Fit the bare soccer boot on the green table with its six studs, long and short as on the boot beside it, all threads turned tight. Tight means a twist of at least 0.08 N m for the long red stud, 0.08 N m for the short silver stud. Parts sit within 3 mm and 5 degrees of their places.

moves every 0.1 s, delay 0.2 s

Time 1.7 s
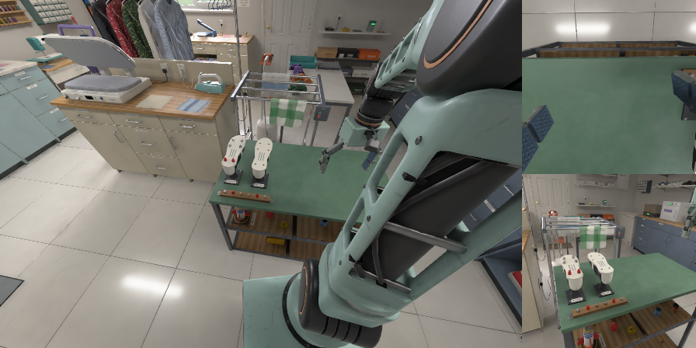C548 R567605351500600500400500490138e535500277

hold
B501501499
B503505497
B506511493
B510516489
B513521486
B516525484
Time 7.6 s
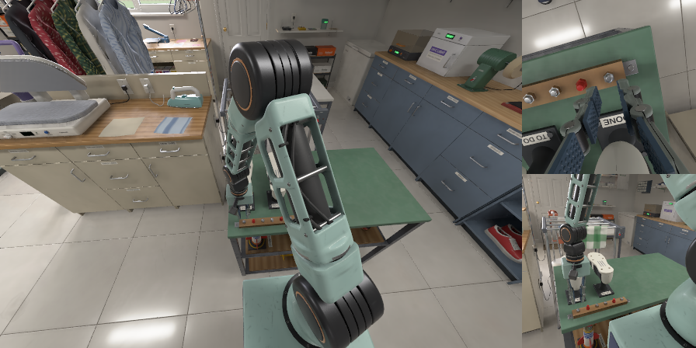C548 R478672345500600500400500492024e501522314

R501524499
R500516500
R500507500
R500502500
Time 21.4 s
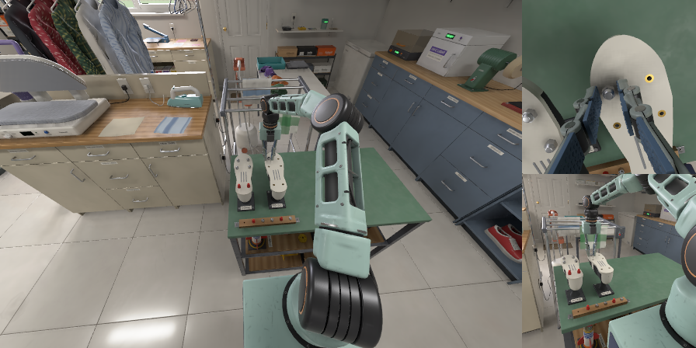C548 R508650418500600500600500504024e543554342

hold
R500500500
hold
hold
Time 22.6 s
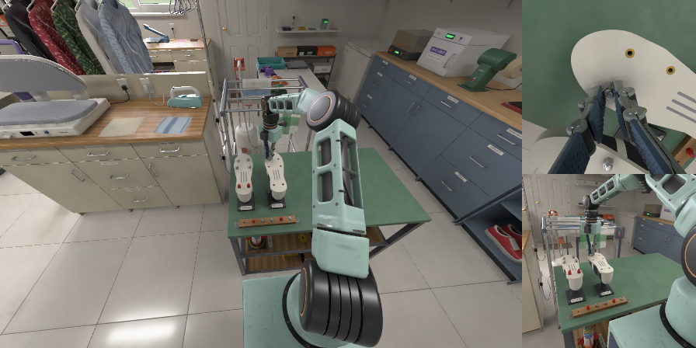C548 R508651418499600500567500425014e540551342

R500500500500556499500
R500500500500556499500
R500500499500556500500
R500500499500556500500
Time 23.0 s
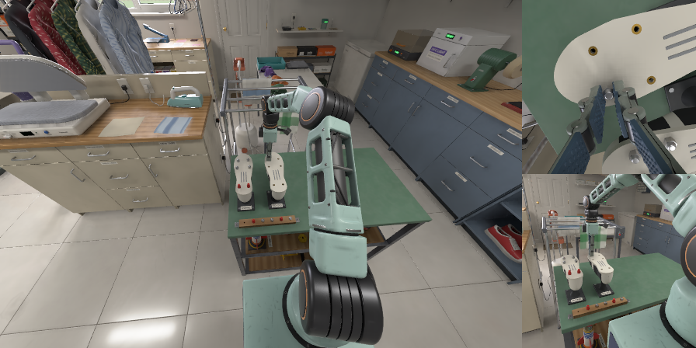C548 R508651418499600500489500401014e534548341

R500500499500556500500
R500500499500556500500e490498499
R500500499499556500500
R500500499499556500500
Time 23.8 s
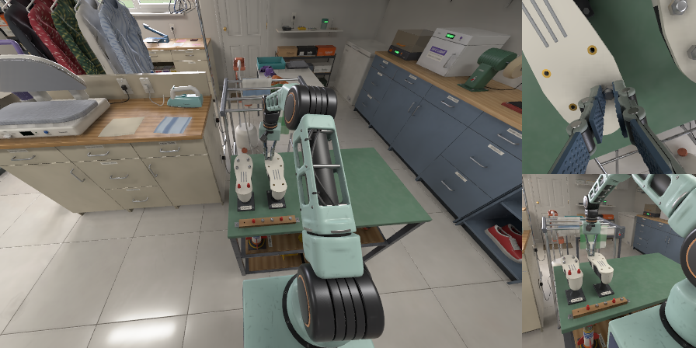C548 R508651418499600500402499521014e524545339

R500500499500556500500
R500500499500556500500
R500500499500557500500
R500500499500556500500
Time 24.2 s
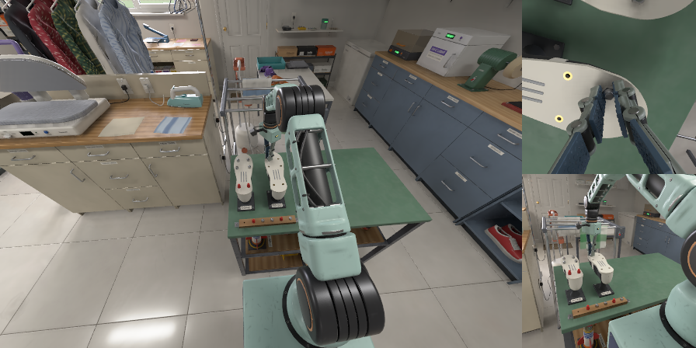C548 R508651418499600500450500587014e518545338

R500500499499555500500
R500500499499556500500
R500500499500556500500
R500500499500556499500
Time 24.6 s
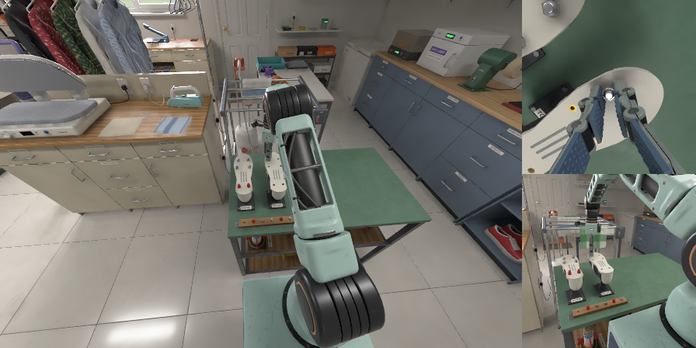C548 R508651418499600500531500595014e512545337

R500501499499556499500
R500501499499555500500
R500500499500541500500
R500500499500519500500
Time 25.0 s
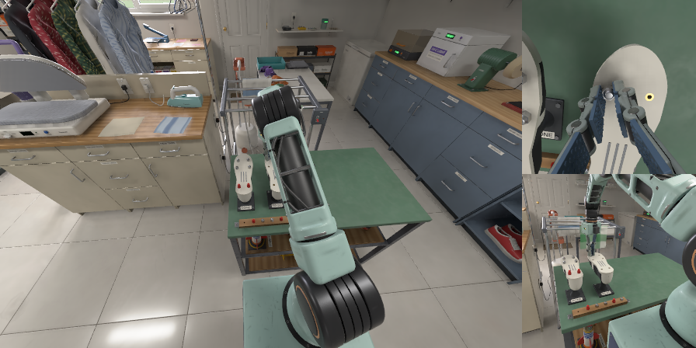C548 R508651418499600500592501540014e506547337

hold
hold
R500500499499499500510
hold
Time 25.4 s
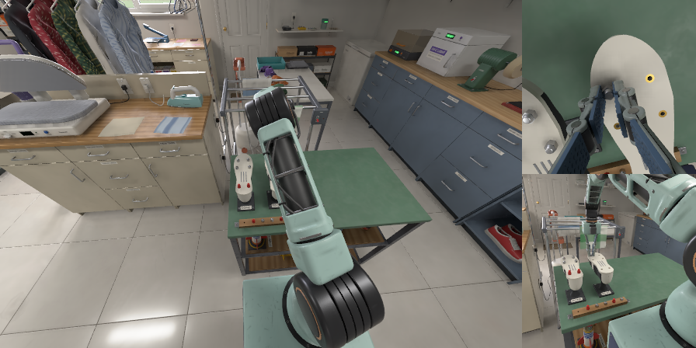C548 R508651418499600500600501503014e504548336

hold
hold
R500500501501494500500
R500500501501474500500
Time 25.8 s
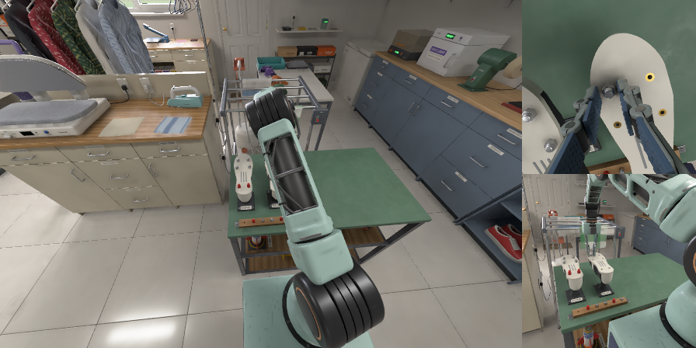C548 R508651418499600499600501504024e504548337

R500500500500455500500e513495502
R500500500500446500500
R501500501500444500500
R500500500500444500500
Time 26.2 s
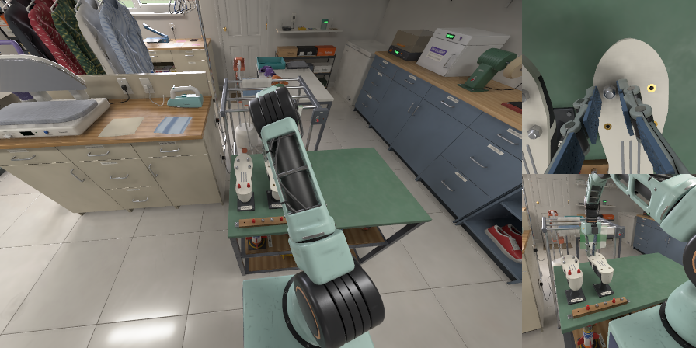C548 R508651418499600500592501539024e507547337

R500500500500444500500
R500500500500444500500
R500500500500444500500
R500500500500444500500
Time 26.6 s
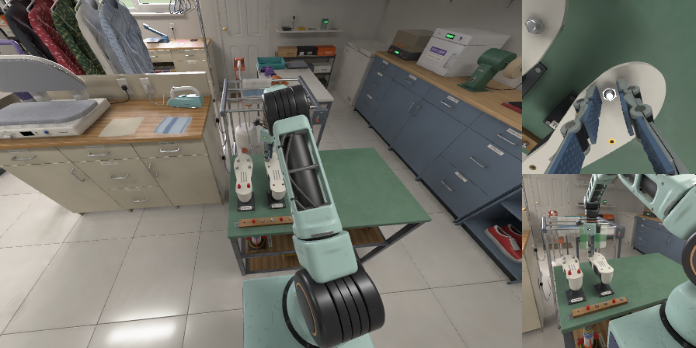C548 R508651418500600500534500594024e512546338

R500500500500444500500
R500500500500444500500
R500500500500445500500
R500500500500444500500
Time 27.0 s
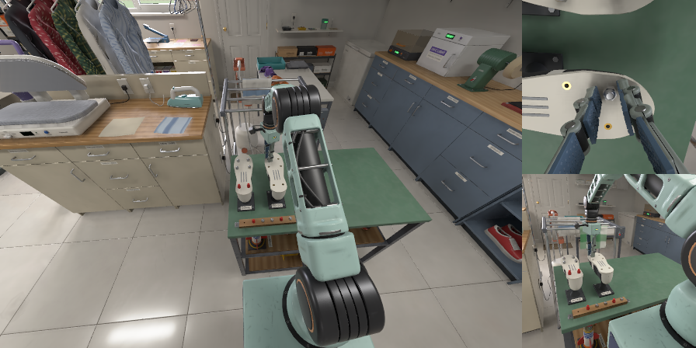C548 R508651418500600500452500588024e518545338

R500500500500444500500
R500500500499444500500
R500500500499444500500
R500500500500445500500
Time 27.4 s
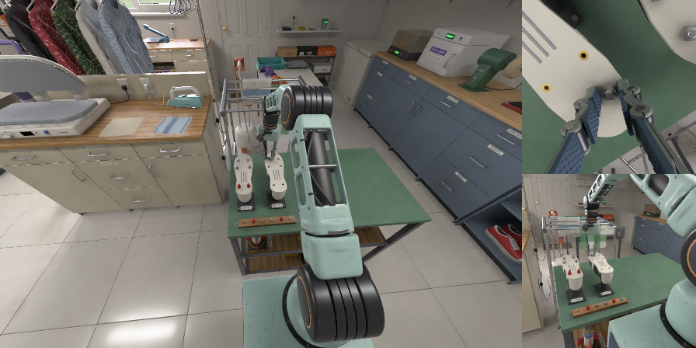C548 R508651418500600500403500523024e523545339

R500500500500445500500e517504502
R500500500500444500500
R501500500500444500500
R500500500500444500500
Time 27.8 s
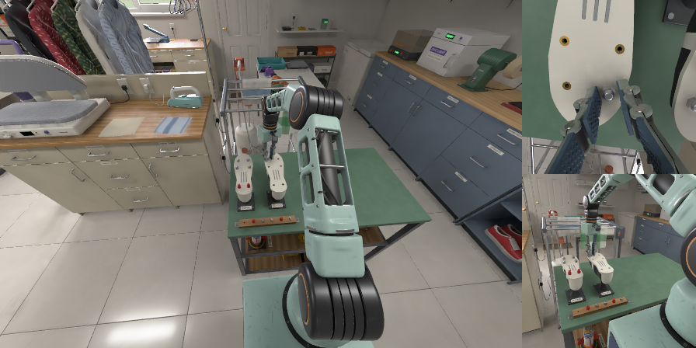C548 R508651418500600500417500444024e529546340

R499500500500444500500
R500501500499444500500
R500501500499443500500
R500500500500444500500
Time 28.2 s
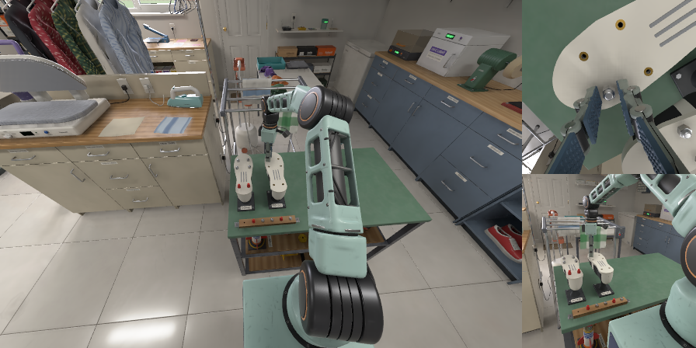C548 R508651418500600500486500401024e535548341

R500500500500444500500
R500500500500444501500
R500500500500445501500
R500500500500444500500
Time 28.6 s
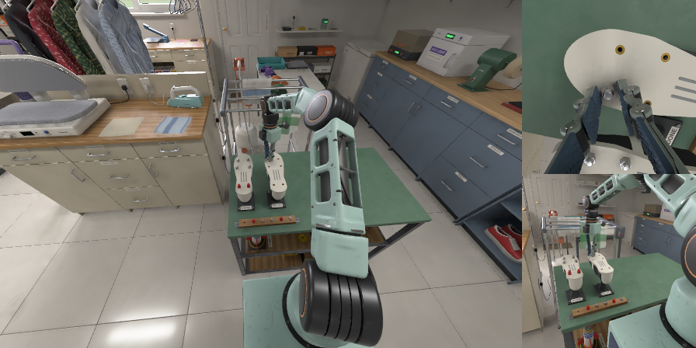C548 R508651418500600500565500424024e539551342

R500500500500449500500
R500500500500470500500
R500500500500489500500
hold
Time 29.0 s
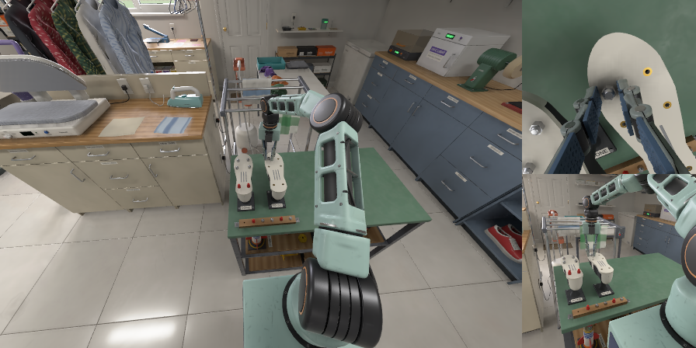C548 R508651418500600500600500494024e543554342

hold
R500500500500501500476
hold
hold
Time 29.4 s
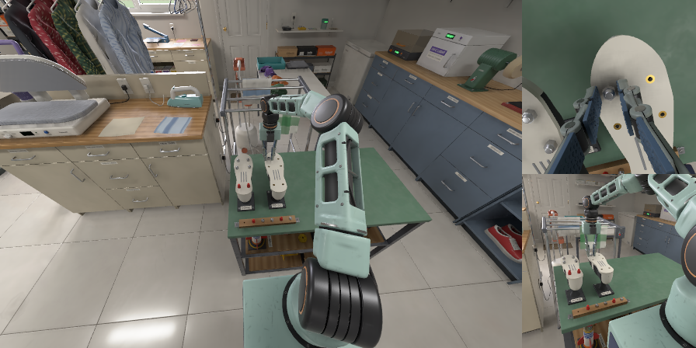C548 R508651418500600500600500504024e543554342

hold
hold
hold
R500500500500505500500
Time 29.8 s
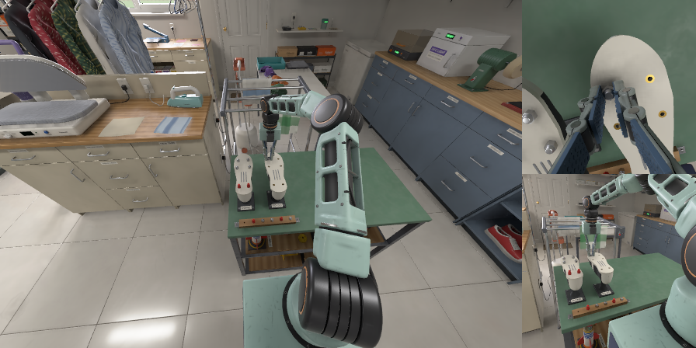C548 R508651418500600500600500504014e543554342

R500500499500525500500
R500500499500545500500e495495499
R500500500500553500500
R500500500500555500500
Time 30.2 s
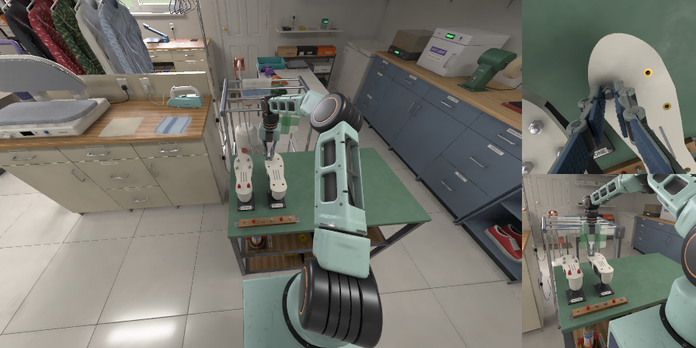C548 R508651418499600500598501479014e543553342

R500500500500555500500
R500500500500554500500
R500500500500555500500
R500500500500555500500
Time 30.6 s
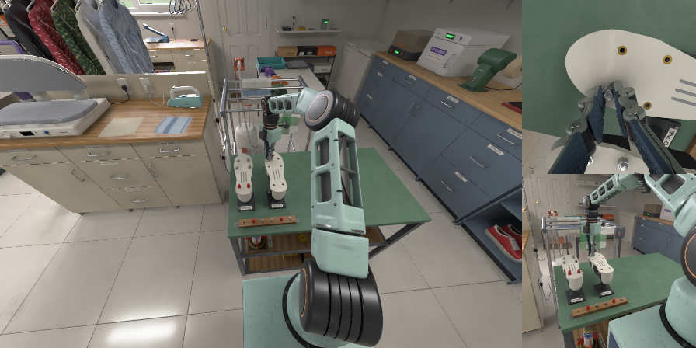C548 R508651418499600500552500414014e539551341

R500500500500555500500
R500500500500555500500
R500500500500554500500
R500500500500554500500e491498500
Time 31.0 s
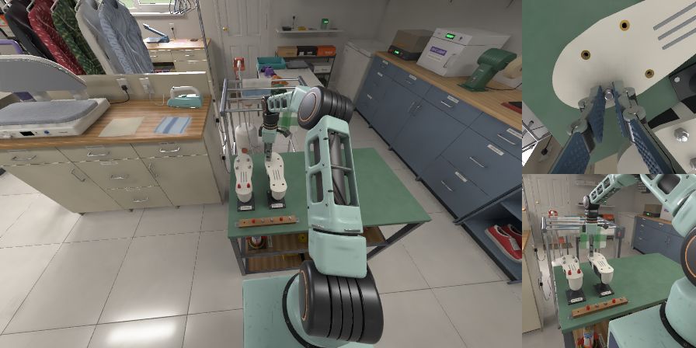C548 R508651418499600500472500404014e534548341

R500500500500555500500
R500500500500556500500
R500500500499555500500
R500500500500554500500
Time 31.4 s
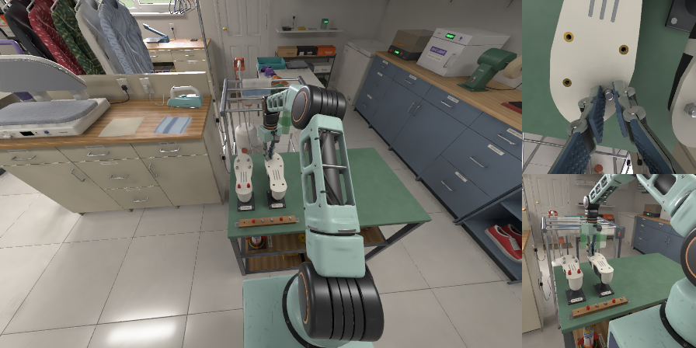C548 R508651418499600500411499455014e529546340

R500500500500554500500
R500500500500555500500
R500500500500556500500
R500500500500555500500
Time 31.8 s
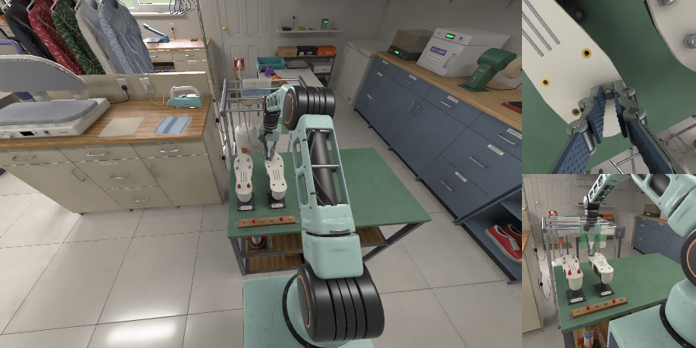C548 R508651418499600500406499534014e524545339

R500500500500555500500
R500500500500555500500
R500500500499555500500
R500500500500555500500
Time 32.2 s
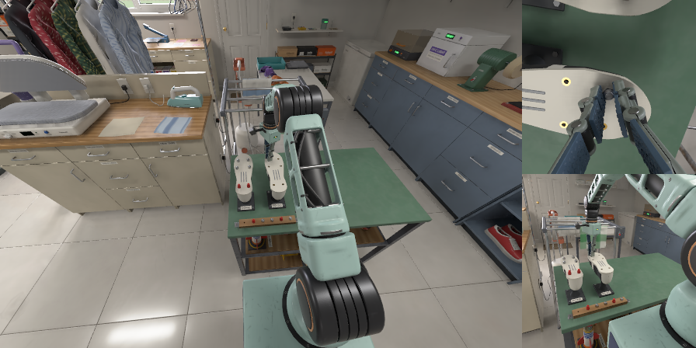C548 R508651418499600500461500592014e518545338

R500500499500554500500
R500500499500554499500
R500500499500555499500
R500500499500556500500
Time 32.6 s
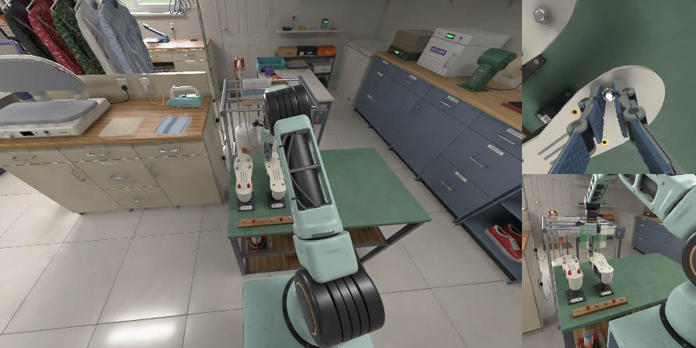C548 R508651418499600500541501591014e512546338

R500500499500555500500
R500500499500551500500
R500500499499539500500
R500500499499525500500
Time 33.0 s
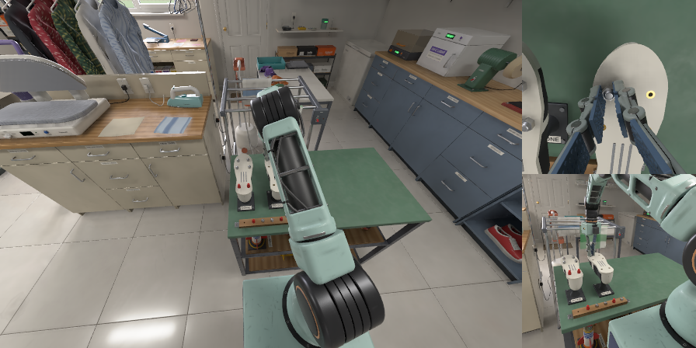C548 R508651418499600500594501533014e506547337

R500500499500512500500
R500500499500504500500
hold
hold
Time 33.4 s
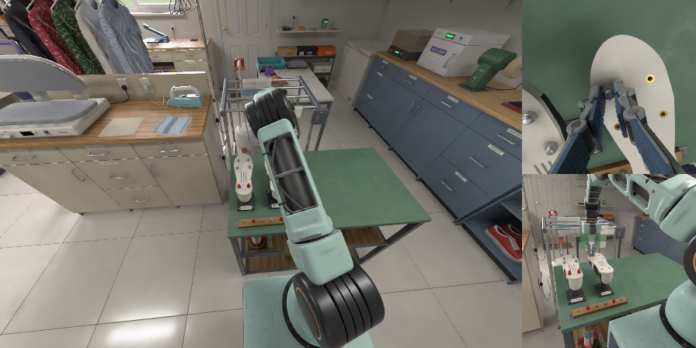C548 R508651418499600500600501502014e504548337

R500500499500500500510
R500498499
R500492500499498500500
R500484499500492500500
R499477489500475500500
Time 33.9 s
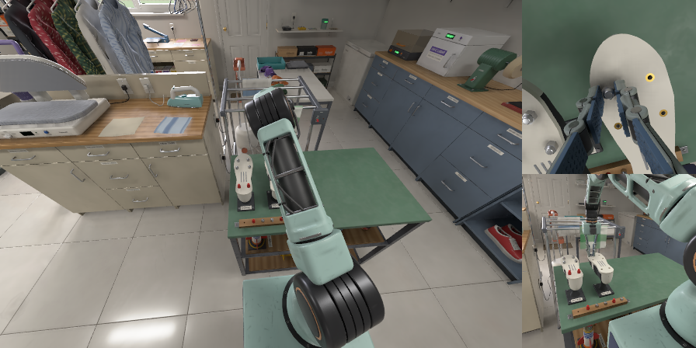C548 R508651418499600500600501502023e504548336

R497474475500459500500
R496482461500451500500
R495493450500449500500
R494499445500449500500
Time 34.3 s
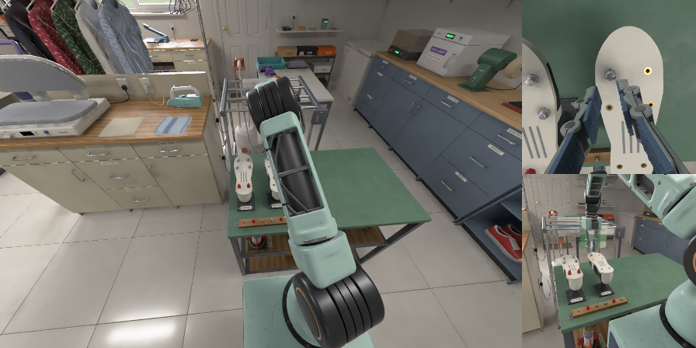C548 R507642413499600500593501536024e505539331

R494500444499449500500
R494500444499448499500
R494500445499448499500
R494500445499449500500
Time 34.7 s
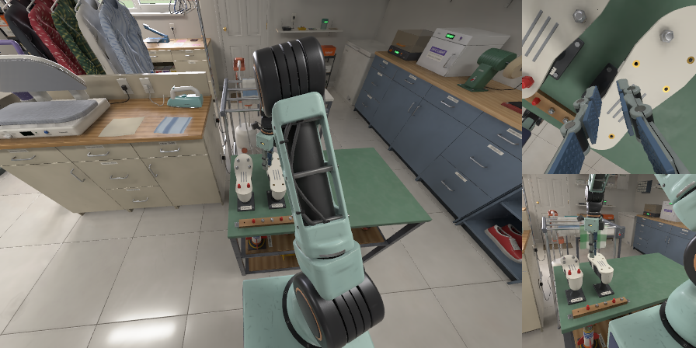C548 R505641390499600501543500590024e509521317

R494501445499449500500
R494505446499450500500
R494511448499449500500
R496527460499450500500
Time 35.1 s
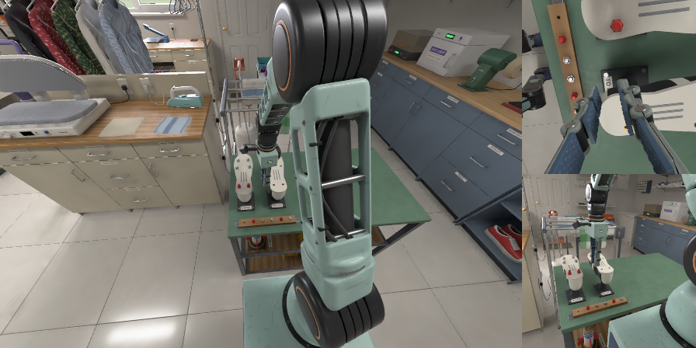C548 R502641366499600501468499595024e515510303

R497542472499449499500
R498550485499449499500
R499548493499452500500
R500538497499464501500
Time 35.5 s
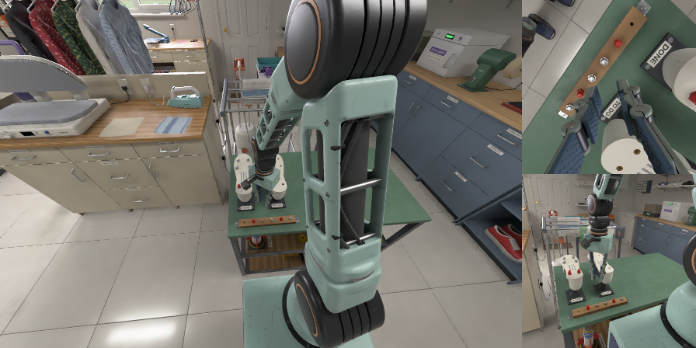C548 R501652349500600501411500546024e517509302

R500526500500479501500
R500513500501491500500
hold
hold
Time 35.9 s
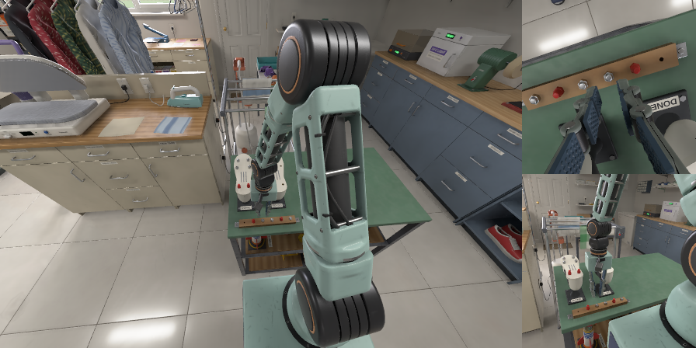C548 R500668346499600499400499494024e517518315

hold
R500509500
R500519500499500500500
R500526501
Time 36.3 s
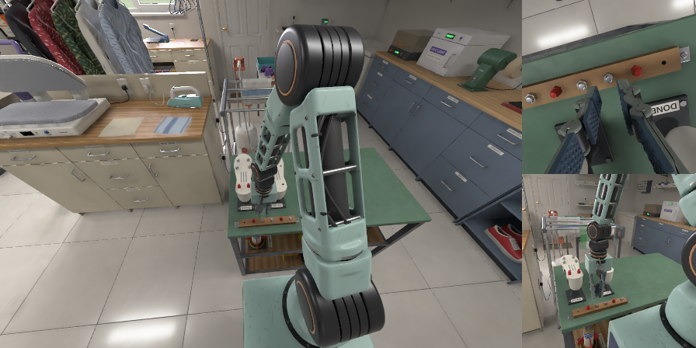C548 R500669346500600500400500491024e517518316

R500528500
R500524499
R500516500
R500507501
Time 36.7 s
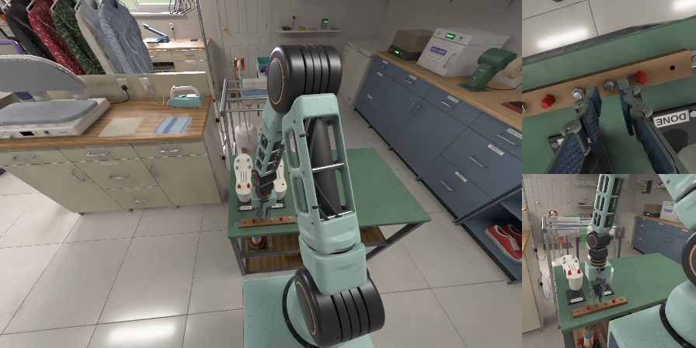C548 R500679346500600499400499491024e514526323

R500502500
hold
R500500499500500500476
R500500500
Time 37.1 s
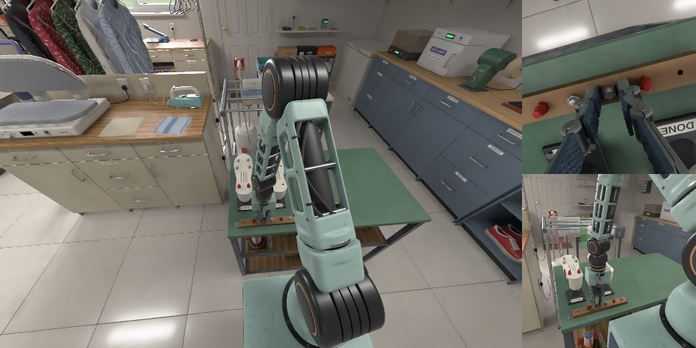C548 R500684346499600499400499491024e512529326

hold
hold
hold
hold
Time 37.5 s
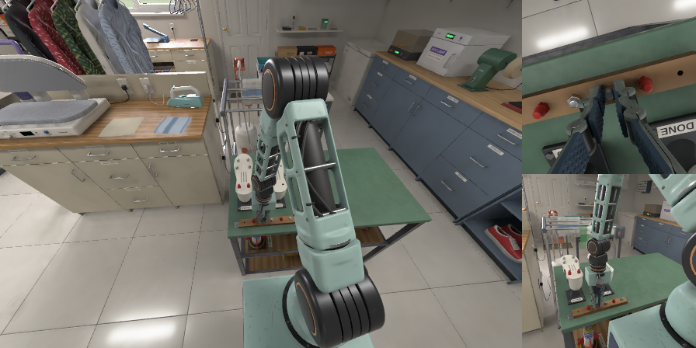C548 R500684346499600499400499491014e512529326

hold
hold
R500493500
R500485500500498500500
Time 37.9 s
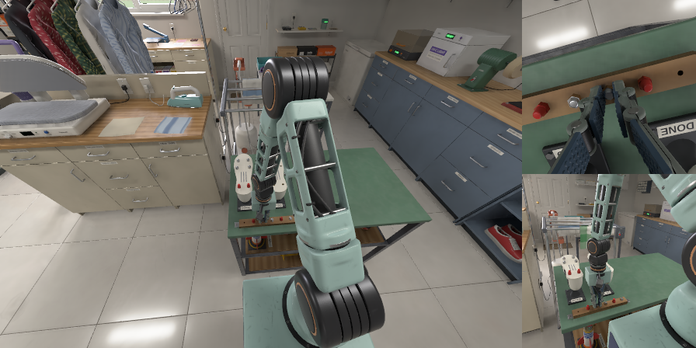C548 R500684346499600499400499491014e512529326

R500472500500488500500
R500462500500476500500
R500454501500467500500
R501449502500460500500
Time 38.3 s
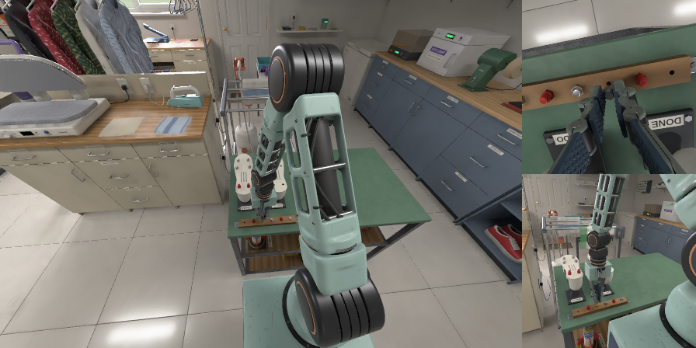C548 R500675346500600500402499479014e515524321

R502447506500458500500
R504448512499457500500
R507455523499457500500
R510464534499457500500
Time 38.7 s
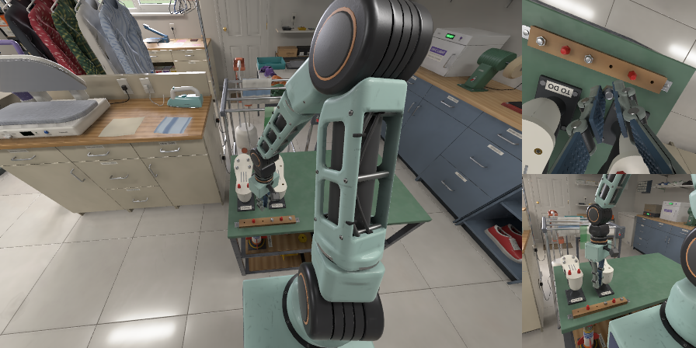C548 R501653348500600500430500428014e527512308

R512477544499457500500
R514490550500458500500
R515498554500458501500
R516501554500457501500
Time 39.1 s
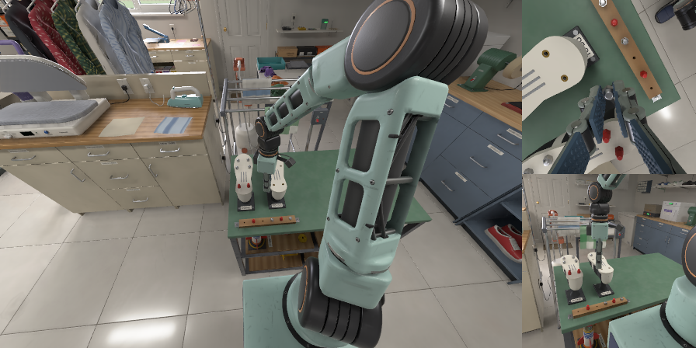C548 R505639364500600499487499401014e537511305

R516501553501457500500
R515501552502458500500
R515500552501457500500e519536529
R515501552501457500500
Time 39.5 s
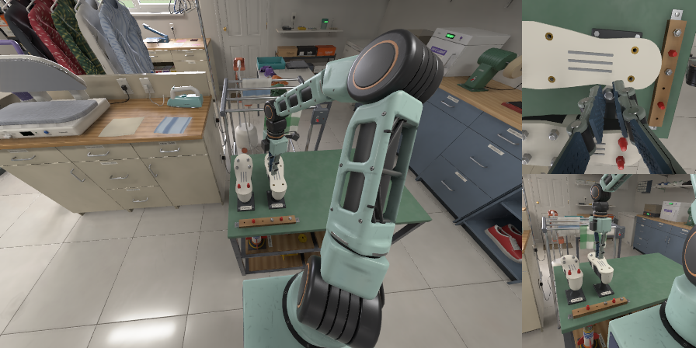C548 R512639386500600499549499413014e547522319

R515501550501458500500
R513500547501457500500
R510500537501457500500
R506501525501460500500
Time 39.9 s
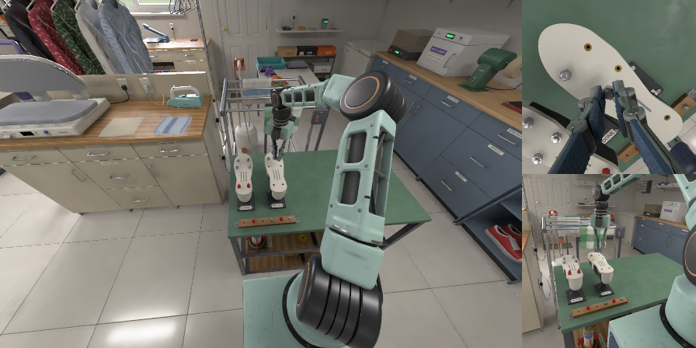C548 R519639408500600499591499459014e553539332

R503502513501475500500
R501504506501491500500
R501504503
R500502502
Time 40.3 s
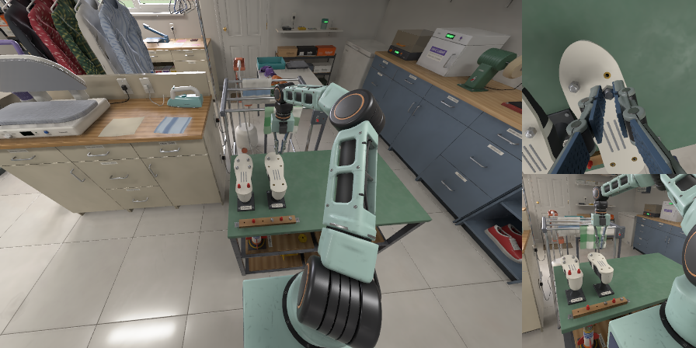C548 R521640418500600499600500504014e553550338

R500501501
hold
hold
hold
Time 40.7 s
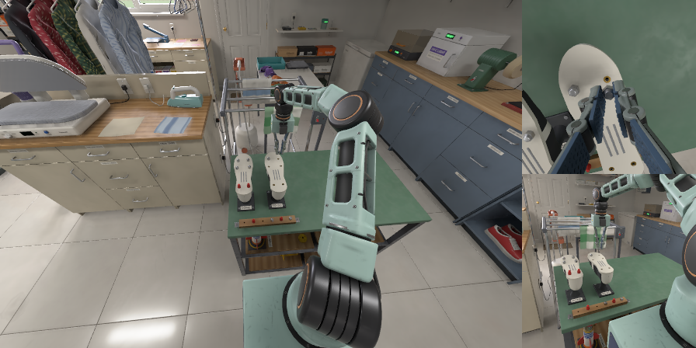C548 R522641419500600500600500504014e552551339

R499508501
R499516502500500501500
R499519502
R499515501
R499510500
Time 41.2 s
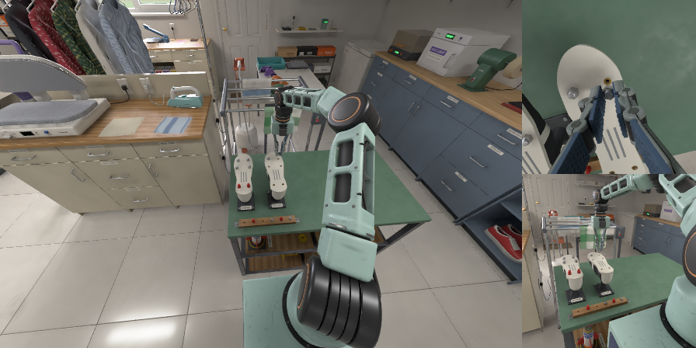C548 R521644419500600499600500504014e552553340

R500507500
R500505500
R500504500
R500502500
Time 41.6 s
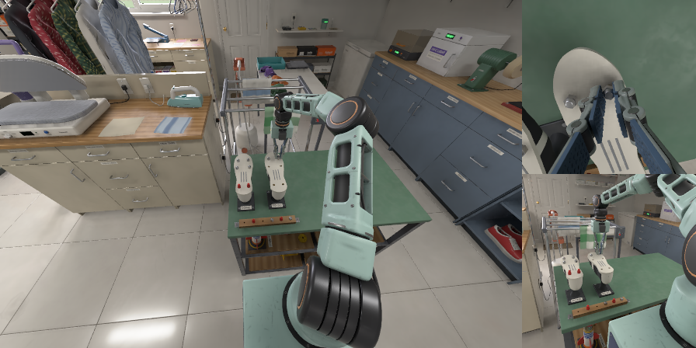C548 R521649419499600499600501504014e553555341

hold
hold
R500502500500523500500
R500502500500546500500
R500502500500556500500e494495500
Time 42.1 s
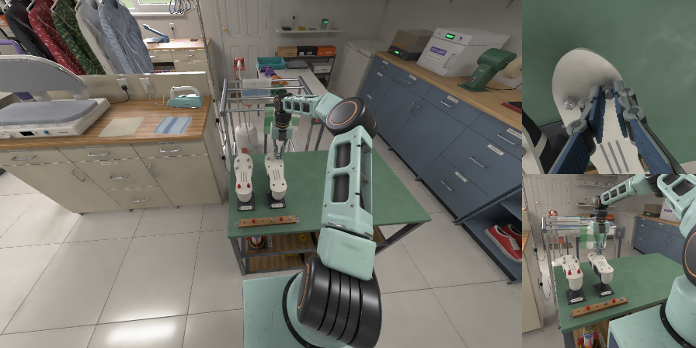C548 R521650419499600500600501504014e552555341

R500502500499557500500
R500501500499557500500
R500501500499557499500
R500501500500556499500
